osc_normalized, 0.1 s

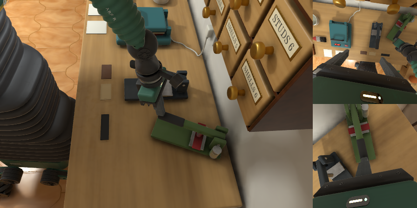R 603 -120 109, 25 -8 -96, -29 -96 0, 0. L 513 131 414, 0 0 -100, 0 -100 0, 110. Camera 550 -511 742, 5 55 -83, 100 3 8

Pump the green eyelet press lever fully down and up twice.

[-0.002, 0.004, -0.023, 0.000, 0.000, 0.000, 0.99, 0.000, 0.000, 0.000, 0.000, 0.000, 0.000, -1.00]
